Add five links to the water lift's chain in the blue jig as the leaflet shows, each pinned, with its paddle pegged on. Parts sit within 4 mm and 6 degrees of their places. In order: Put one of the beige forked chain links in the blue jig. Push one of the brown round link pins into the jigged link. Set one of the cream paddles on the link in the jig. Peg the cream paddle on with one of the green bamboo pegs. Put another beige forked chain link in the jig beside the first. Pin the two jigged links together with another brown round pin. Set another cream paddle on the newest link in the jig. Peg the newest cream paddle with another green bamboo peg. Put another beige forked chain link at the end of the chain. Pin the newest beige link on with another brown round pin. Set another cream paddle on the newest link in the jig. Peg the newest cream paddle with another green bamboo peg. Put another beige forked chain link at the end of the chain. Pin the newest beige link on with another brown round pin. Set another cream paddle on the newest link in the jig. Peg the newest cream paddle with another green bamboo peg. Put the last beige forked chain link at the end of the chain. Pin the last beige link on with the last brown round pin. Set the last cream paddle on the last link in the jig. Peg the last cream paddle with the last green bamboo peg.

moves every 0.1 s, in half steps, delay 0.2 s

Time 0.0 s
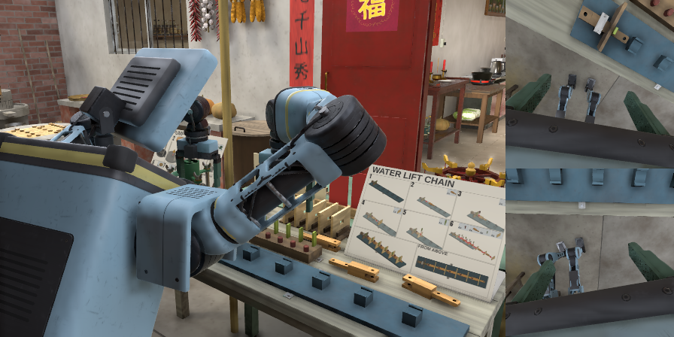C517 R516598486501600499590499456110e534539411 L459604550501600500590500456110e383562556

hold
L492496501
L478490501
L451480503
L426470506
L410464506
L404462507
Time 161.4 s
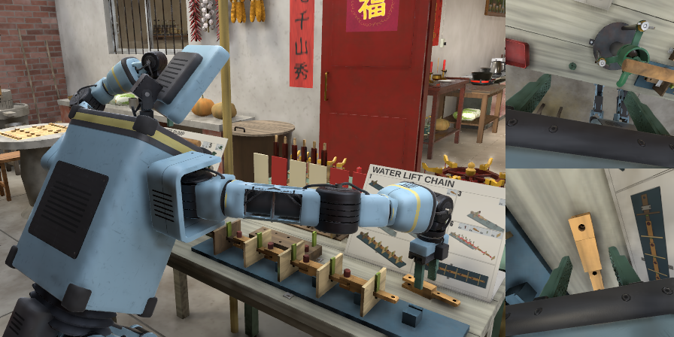C517 R610662501500600500577500563056e543592466 L414576637501600500577499436110e348557648

hold
R500500500500500500460
R500502500500500500460
R500502500500500500460
R500500500500500500465
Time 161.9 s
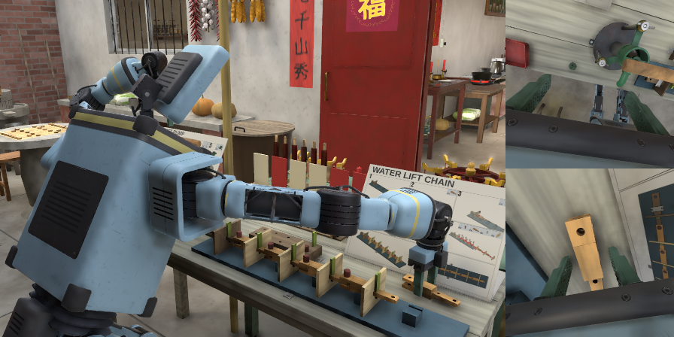C517 R610666501500600500578500563041e544594467 L414576637501600500577499436110e348557648

hold
hold
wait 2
R500484500
R498466498
R497440492500498500500e493476481
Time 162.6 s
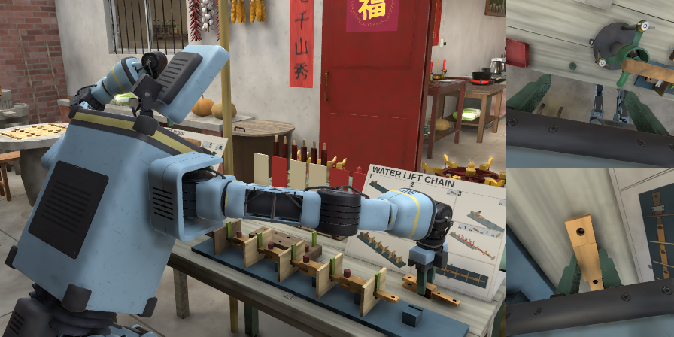C517 R611664501500600500578500563027e544593467 L415576637501600500577499436110e348557648

R495422481500496500500e491472475
R486426458500492500500
R479442432500486502500
R477468418500482502500
R475492418500482500500
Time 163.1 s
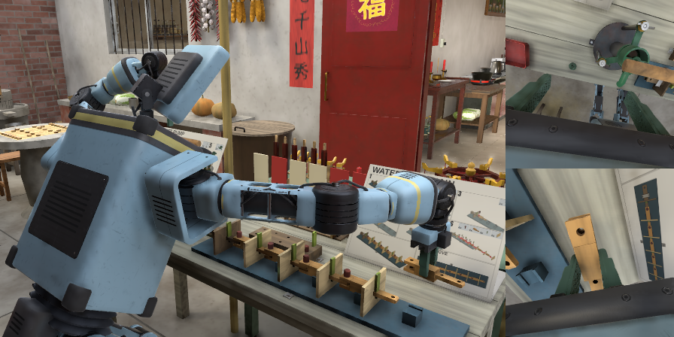C517 R608647492500600500573500568027e539589456 L414576637501600500577499436110e348557648

R481500435500486500500
R487500460500492500500
R495500481500496500500
hold
hold
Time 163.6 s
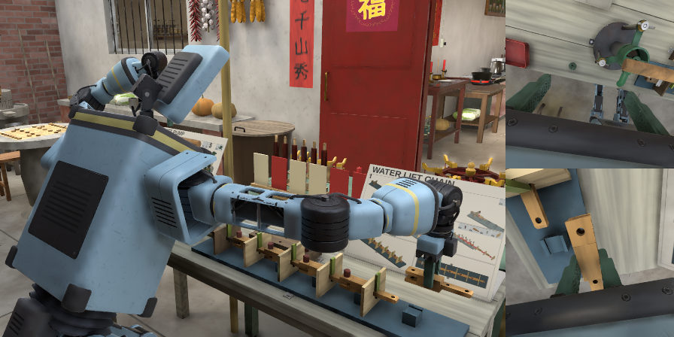C517 R603646477500600500565500576027e533590446 L414576636501600500577499436110e348557648

hold
R493504489
R485508476
R474516454
R468524441
R471532447
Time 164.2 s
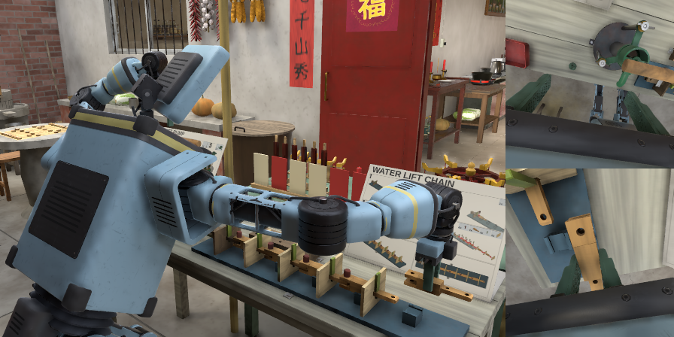C517 R601647473500600500565500576027e530592441 L415576637501600500577499436110e348557648

R480534467
R490530486
R494520501e498506500
R491510509e498508498
R486502512e495506495
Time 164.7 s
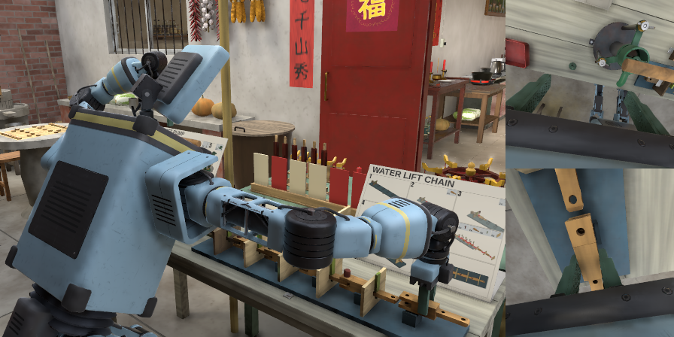C517 R596655463500600500565500576027e524593435 L414576636501600500577499436110e348557648

R484500516
R482500516
R482500516
R484500514
R491500509
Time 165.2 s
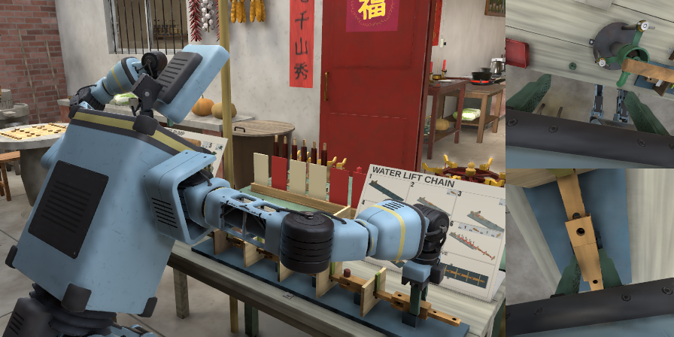C517 R591656467500600500565500576027e522595433 L415576637501600500577499436110e348557648

hold
hold
R500500500500500500513
hold
hold
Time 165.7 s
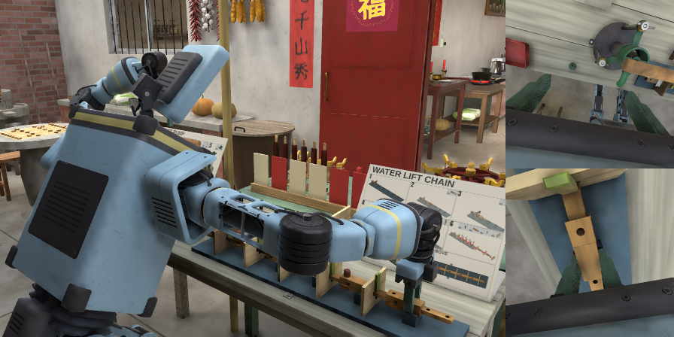C517 R590656468500600500565500576027e522595432 L414576637501600500577499436110e348557648

hold
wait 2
R500484500
R497464504
R490442517500504502500
R479428533500510502500
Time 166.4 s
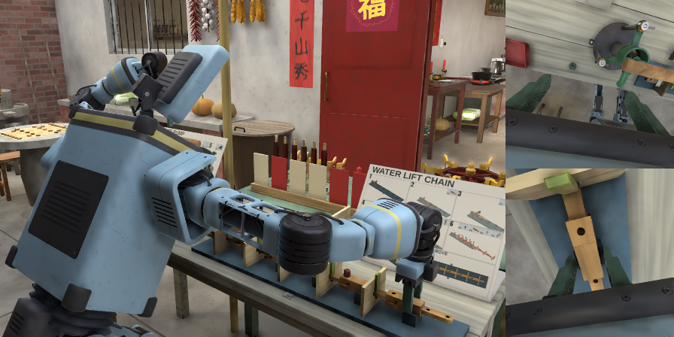C517 R590653469500600500565500576040e522594432 L415576637501600500577499436110e348557648

R466438558500516500500
R453458576500522500500
R445474587500524502500e510502514
R443486591500524502500
R445492591500524500500
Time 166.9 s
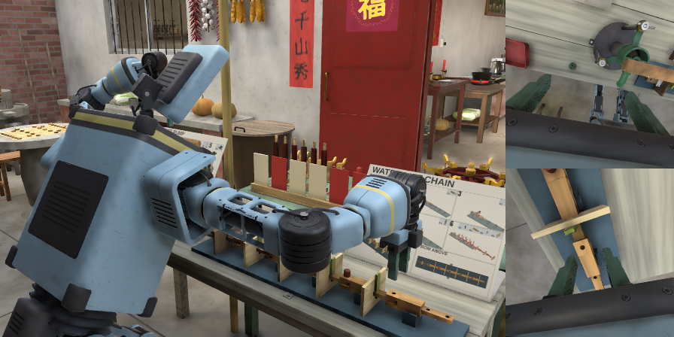C517 R581638483500600500575500566040e523594434 L414576637501600500577499436110e348557648

R443496591500524500497
R443500591500524502497
R445502591500526502500
R443502591502526502500
R443500591502524500500
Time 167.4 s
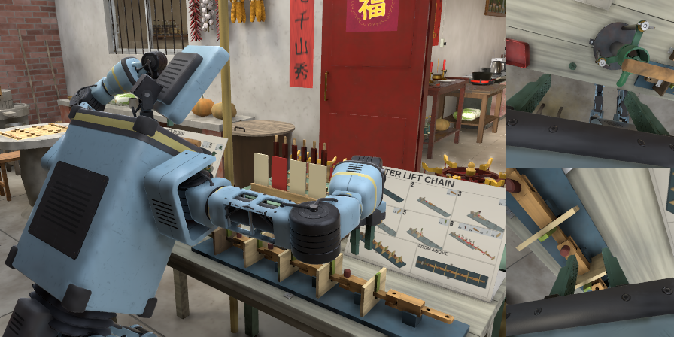C517 R566637506500600499587500549037e529592440 L414575636501600500577499436110e348558648

R443502591500524500500e540482560
R445506591500526500500e537478568 Le498498500
R445514589500526500500e534480571
R445522587502524500500
R451536578502522502500
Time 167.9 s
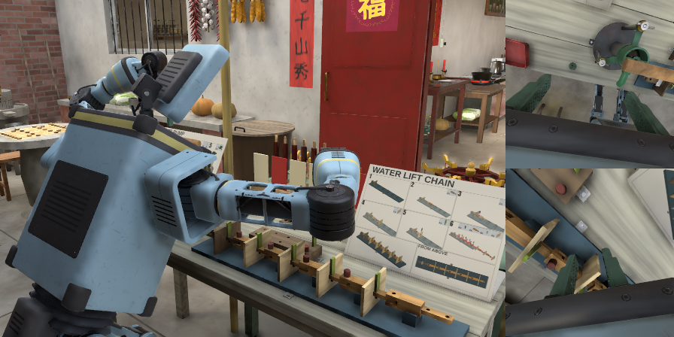C517 R551638531500600499596500527037e539587455 L414575636501600500577499436110e348557648

R459550565500518502500
R476550541500510500500
R492538517502504500500
R497520504502502500500
hold
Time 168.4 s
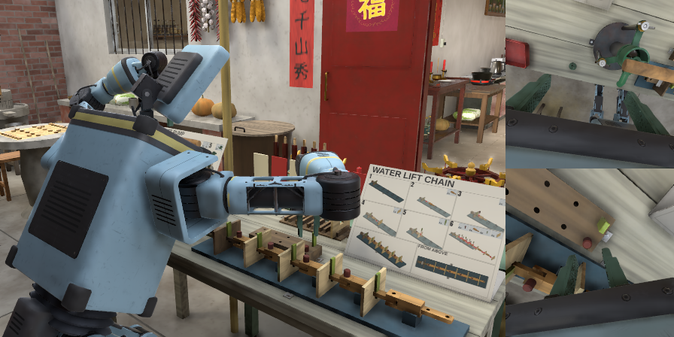C517 R538649550500600499600500509037e545587474 L415576637501600500577499436110e348557648

R500500500
hold
R500502500
R500510500
R498520500
R498530500
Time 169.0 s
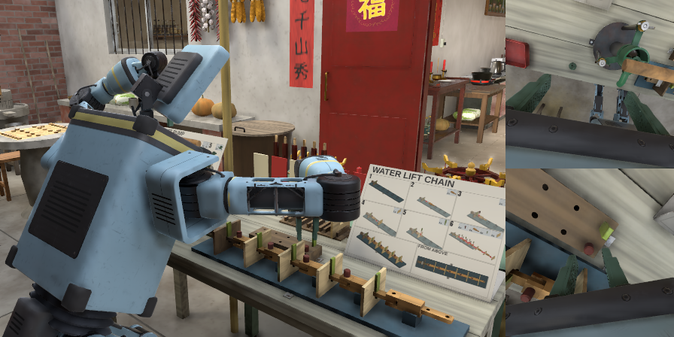C517 R538651550500600500600500508037e545588474 L414576637501600500577499436110e348557648

R500536502e501506504
R500530502e501504504
R500522500e501500506
Re500504500
hold
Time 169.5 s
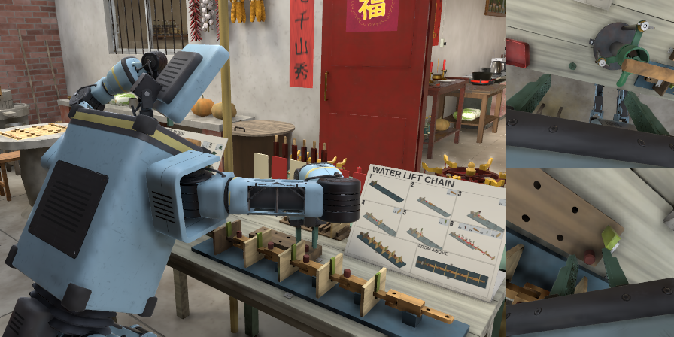C517 R538659550500600500600500508037e546590476 L414576637501600500577499436110e348558648

R500500500
R500502500500500500463
hold
hold
hold
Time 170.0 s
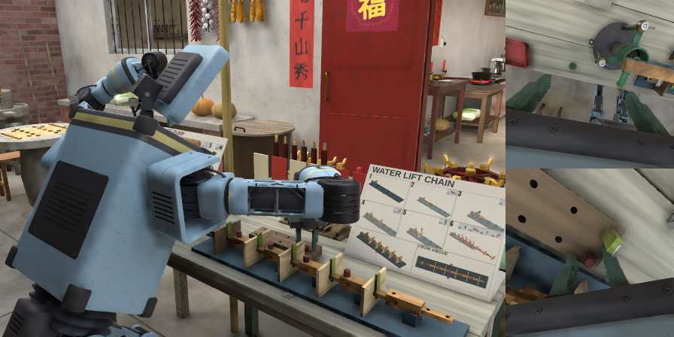C517 R538660550500600500600500508028e546590475 L414576637501600500577499436110e348557648

hold
hold
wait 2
R500482500
R500462500
R500432500
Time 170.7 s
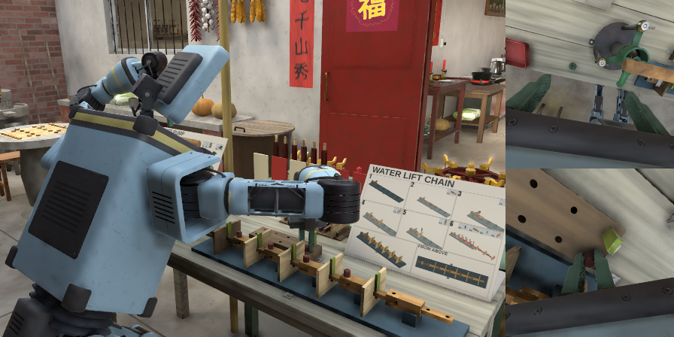C517 R538659550500600500600500508015e546590475 L414576637501600500577499436110e348557648

R503408496500502500500
R510402485500504500500e493466481 Le498500500
R522412471498510500500
R542446445498518500500
R559484423500524500500
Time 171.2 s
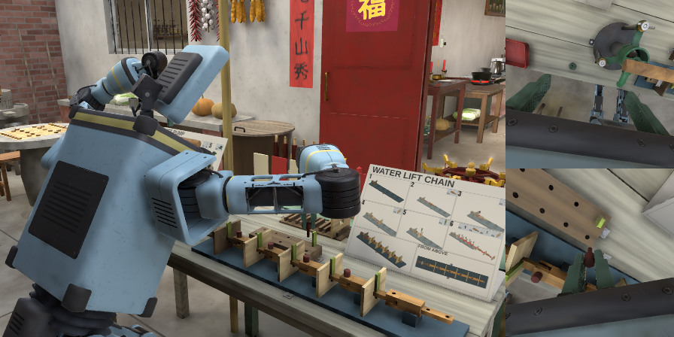C517 R540638548500600500600500506015e545584472 L414576637501600500577499436110e348557648

R567500412500528502500
R566502414500528500500
R566502414500528500500
R566500414500528500500
R565500412498528500500
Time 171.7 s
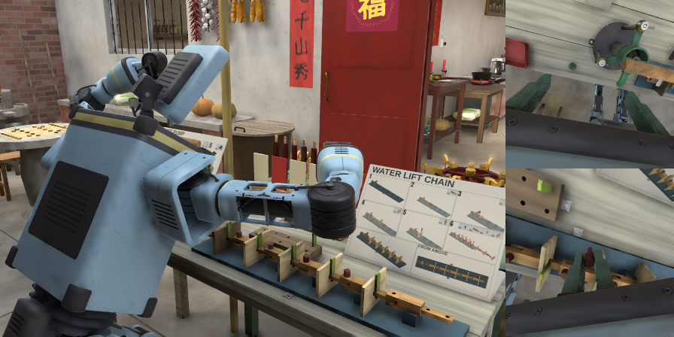C517 R558634525499600501598501479015e537588451 L414576637501600500577499436110e348557648

R563500412498528498500
R563500412500528498500
R559502409500530500500
R553500406498528500500
R546500403498528500500e478516473 Le498500500
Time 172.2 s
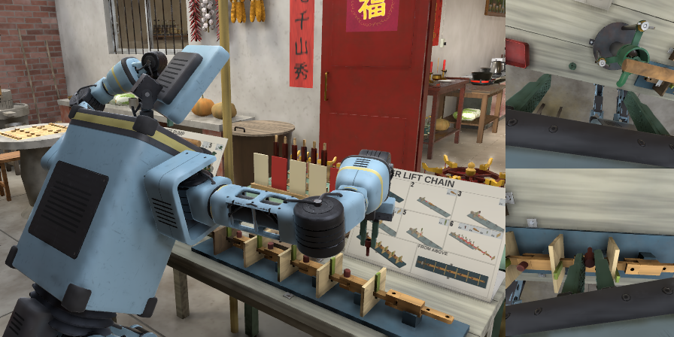C517 R576634500499600501588501453015e529591440 L414576637501600500577499436110e348557648

R526508403500526500500
R504516412500520498500
R496526443498512498500
R497530477
R501522496
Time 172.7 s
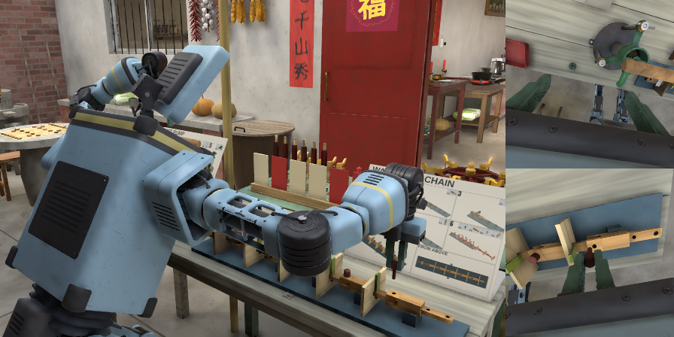C517 R581637476500600500577500436015e521595431 L414575636501600500577499436110e348557648

R500508500
hold
hold
R500508500
R498516498
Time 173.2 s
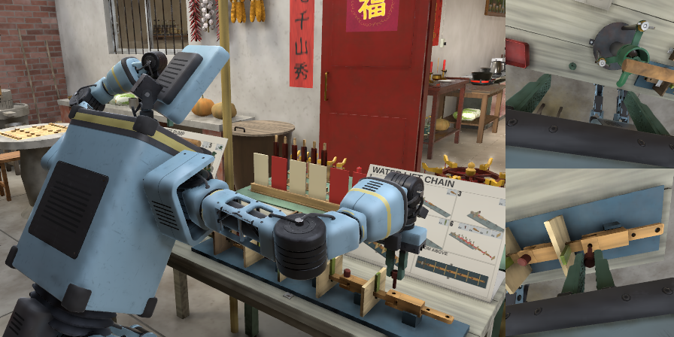C517 R581640476500600500577500436015e520595431 L414576636501600500577499436110e348557648

R498518498
R500514500
R500512500
R498512500
R498514500
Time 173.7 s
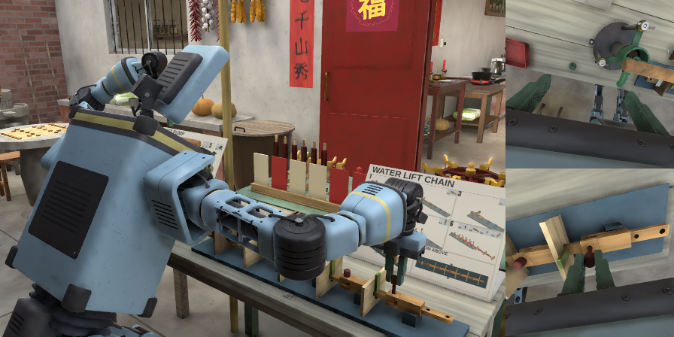C517 R581644476500600500577500436015e519595430 L414576637501600500577499436110e348557648

R500514500
R502516500
R502518502
R500518502500502500500
R500516500
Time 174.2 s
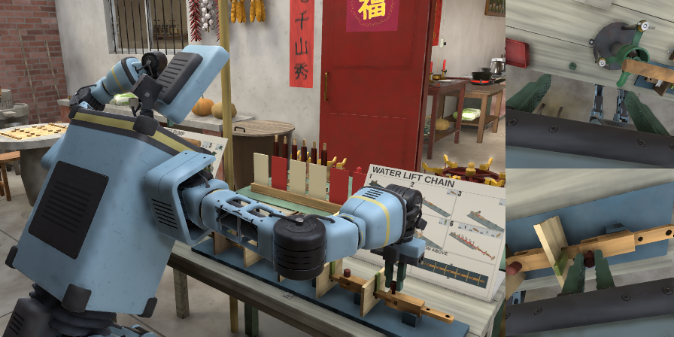C517 R581648476500600500577500436015e519595430 L414576637501600500577499436110e348557648

hold
R500502500
hold
hold
R500500500500500500514
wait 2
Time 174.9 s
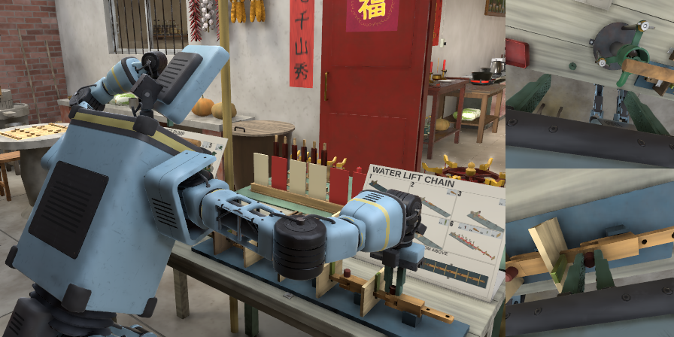C517 R581650476500600500576500435015e519595430 L414576637501600500577499436110e348557648

hold
hold
hold
R500484500
R500462502
R497436510e507500507
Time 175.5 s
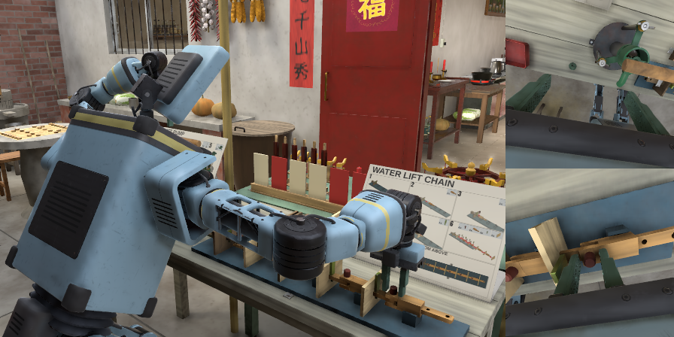C517 R581649476500600500576500435029e519595430 L415576637501600500577499436110e348557648

R494420525e516500514
R492442557
R488474589
R483492605
R483498607
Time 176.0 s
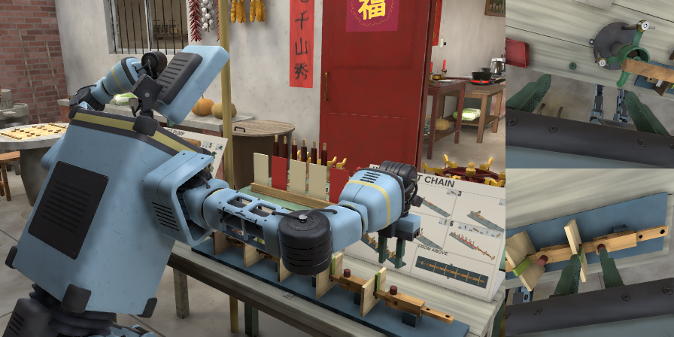C517 R579634488500600500576500435029e525593435 L414576636501600500577499436110e348557648

R481500606
R483500605
R483500605
R483500607e538478572
R485500607e536476578
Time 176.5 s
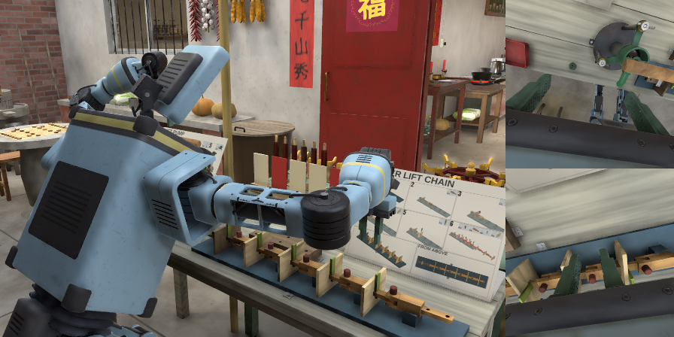C517 R574634517500600500576500435029e537588451 L414576636501600500577499436110e348557648

R485500605e533478583
R485500605e529482585
R487498605e524484588
R487500605500502500500e519484594
R487500607500502500503
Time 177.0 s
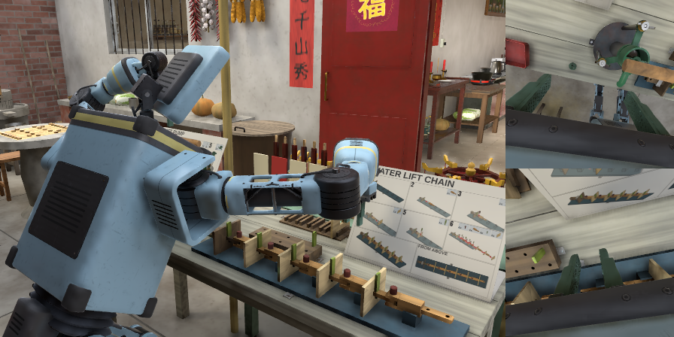C517 R570634544500600500576500435029e544583469 L414576637501600500577499436110e348557648

R491500608
R495500606
R499500605
R508500604
R521506598e477500610
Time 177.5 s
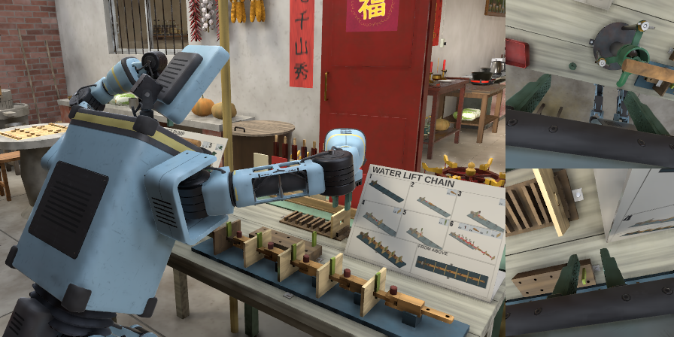C517 R568634574499600499575500434032e547581497 L414576637501600500577500436110e348557648

R531514585e470506603
R525524554e476512569
R513532522
R508520503
hold
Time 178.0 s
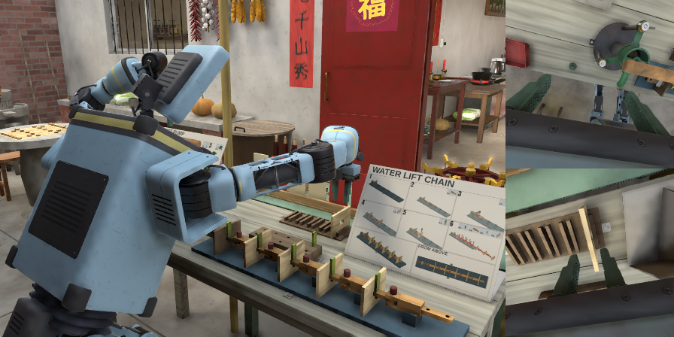C517 R572638595499600499575500434032e541582525 L414576637501600500577499436110e348557648

hold
hold
R502512500
R502526500
R502540500
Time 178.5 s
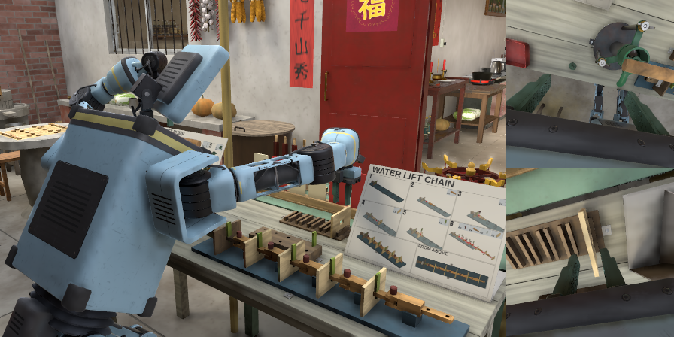C517 R573641595500600500576500434032e540584526 L414576637501600500577499436110e348557648

R500548500
R500540500
R500526500
R500512500
hold
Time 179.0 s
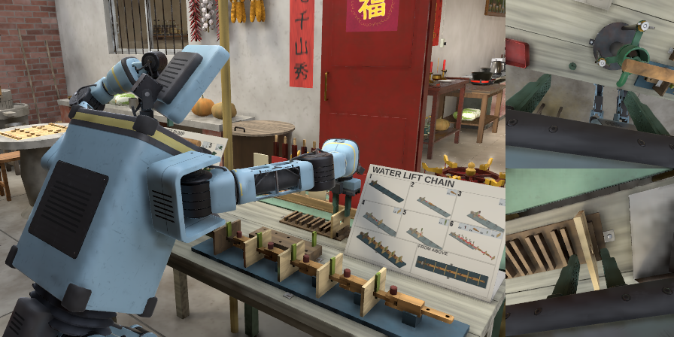C517 R573651595500600500576500434032e540589526 L415576637501600500577499436110e348557648

hold
R500500500500500500468
hold
hold
hold
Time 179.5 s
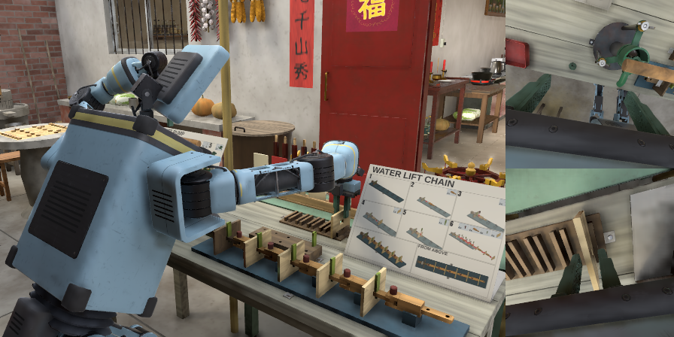C517 R573652595500600500576500434011e541589526 L414576637501600500577499436110e348557648

hold
hold
R500484500
R500462500
R497432495
R488410486e505452477
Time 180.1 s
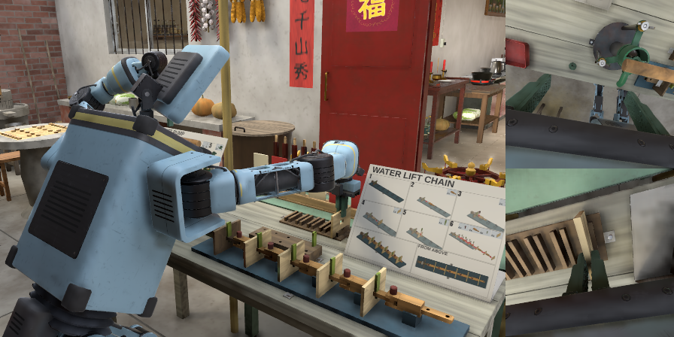C517 R573649595500600500576500434007e541588526 L415576637501600500577499436110e348557648

R474408470e513450453
R460420452e515454435
R448440436
R440462425
R443480415
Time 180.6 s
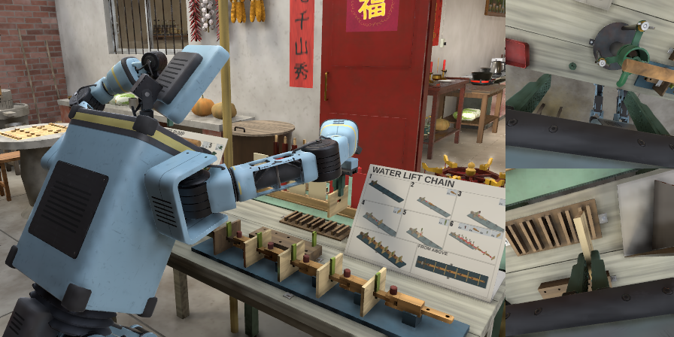C517 R567627587501600500576500434007e544576511 L414576637501600500577499436110e348557648

R454494407
R484500399
R512500397e496508400
R529502397
R537502396
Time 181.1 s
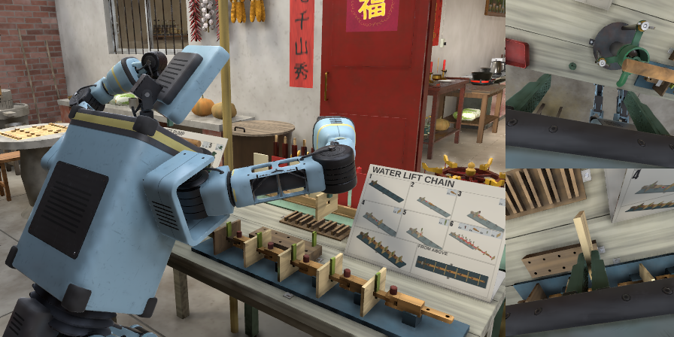C517 R557623562501600500576500434007e546577483 L414576637501600500577499436110e348557648

R540502399
R542500401
R544500401
R544500401500500500500
R546500401
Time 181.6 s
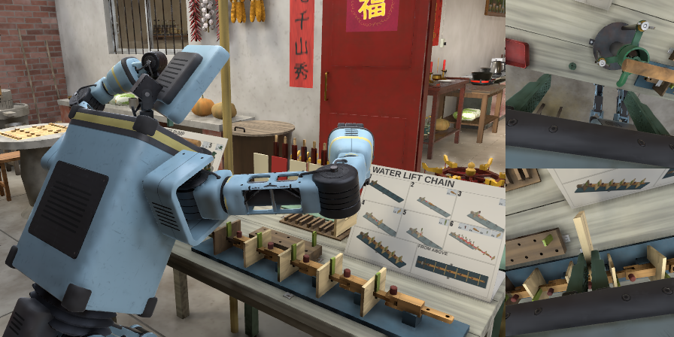C517 R566623536500600500576500435007e542582465 L414576637501600500577499436110e348557648

R548500404
R548500404
R548500404
R548500404
R550500404
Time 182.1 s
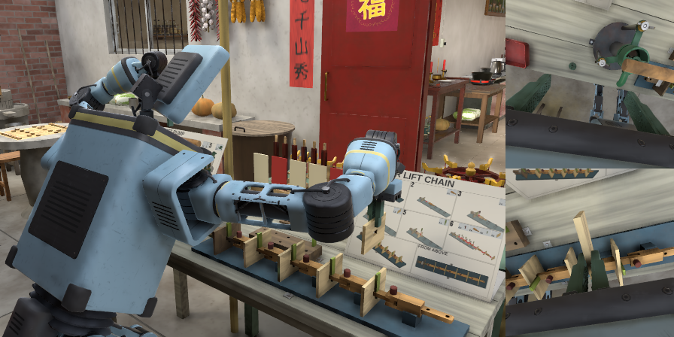C517 R581623507500600500576501435007e534588447 L414576637501600500577499436110e348557648

R550500404
R547502406
R549502406
R550506404
R549512408
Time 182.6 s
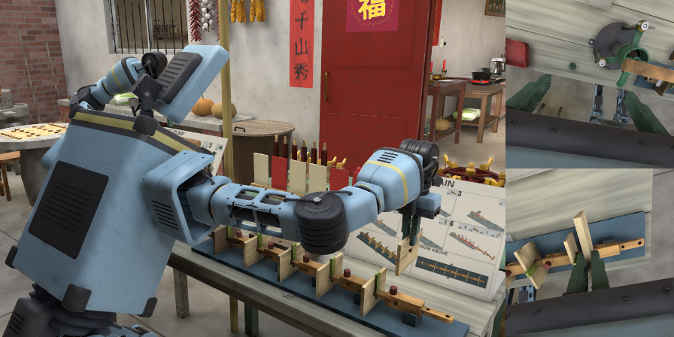C517 R594623480499600500576501435007e531589442 L414576637501600500577499436110e348557648

R549522410
R546538418
R538552431
R524550459
R510538483
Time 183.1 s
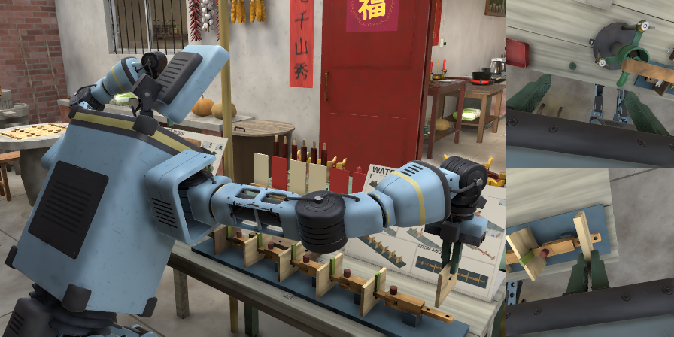C517 R607630455499600500576501434007e533589445 L414576637501600500577499436110e348557648

R505520497
hold
R500502502
hold
R500502500
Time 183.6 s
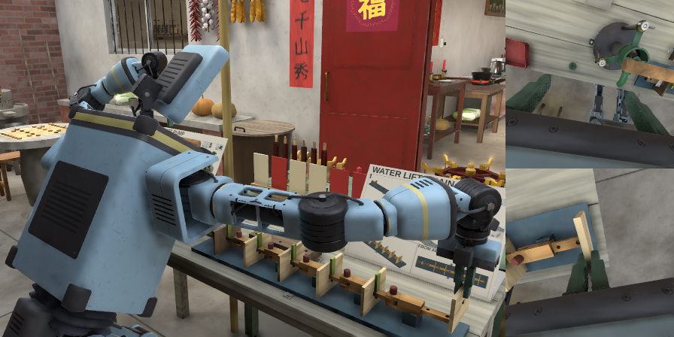C517 R609637451500600500576500435007e533590445 L414576637501600500577499436110e348557648

R502512502500498500500
R503526505500496500500
R503542505500496500500
R501550504
R497544506
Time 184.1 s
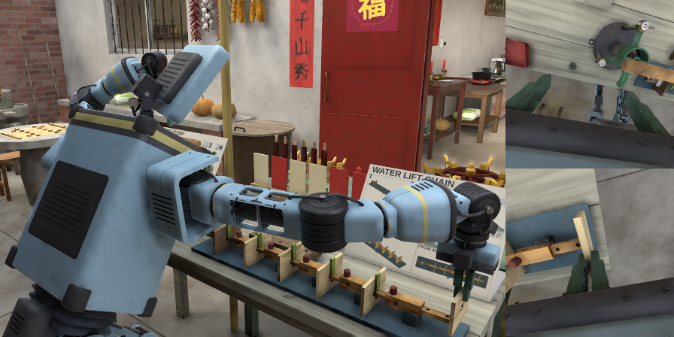C517 R609640452500600500577500436007e533590446 L414576637501600500577499436110e348557648

R493530509
R489516509
R484504510
R480502515502498500500
R475502521
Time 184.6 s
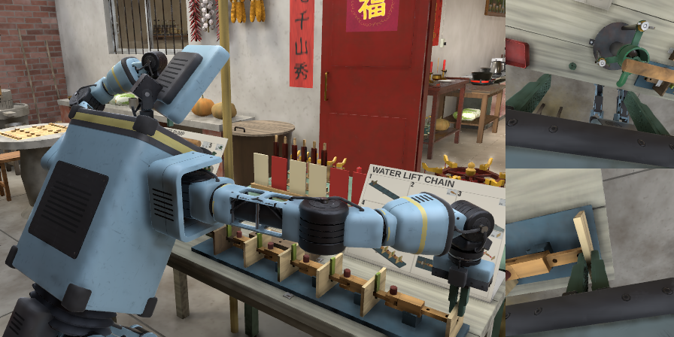C517 R608649453500600499577500436007e532591444 L414576637501600500577499436110e348557648

R470504526
R464504529
R464504529
R468504526
R477504519
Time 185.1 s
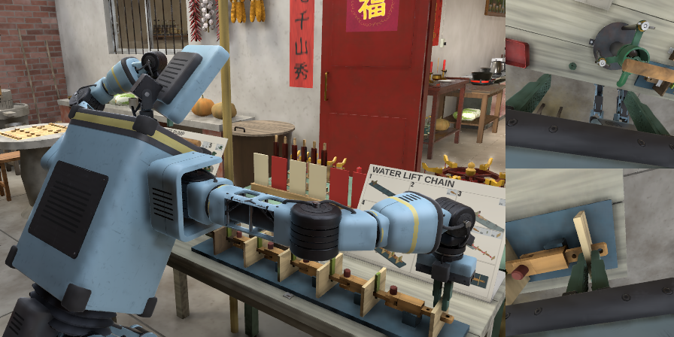C517 R600649460501600499578499437007e526591437 L414576637501600500577499436110e348557648

R486504514
R493504507
hold
hold
R500504500502502500514
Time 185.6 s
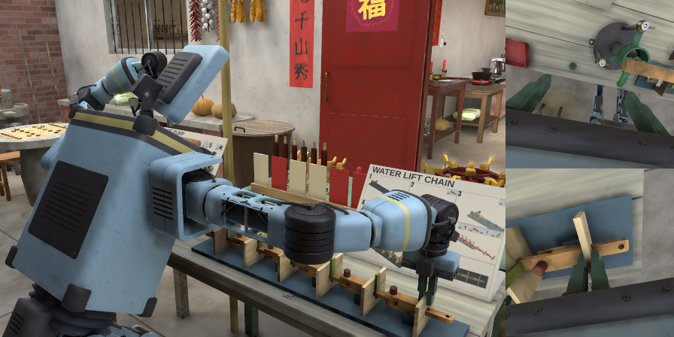C517 R596649464500600499578499437007e525591435 L414576637501600500577499436110e348557648

hold
hold
hold
R500498500500500500500
hold
hold
